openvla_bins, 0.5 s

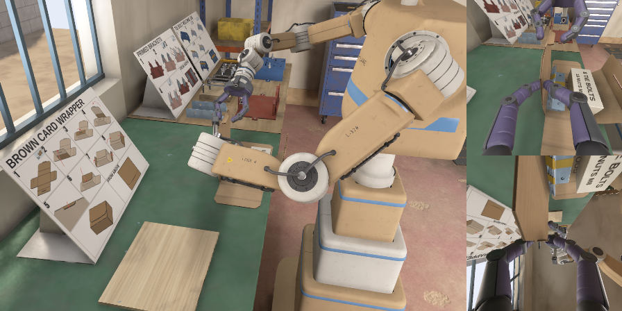R -19 -117 1118, -33 84 -43, 92 18 -34, 32, tips 0 -25 146, 0 24 146. L -42 -29 1065, 4 -13 99, 100 -1 -4, 1, tips 0 6 146, 0 -11 147. Base. Camera 664, 2 -85 -52

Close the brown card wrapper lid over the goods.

136 117 133 128 128 128 58 128 128 128 128 128 128 128 128 128 128 128 128 0 128 105 111 128 159 101 128 128 128
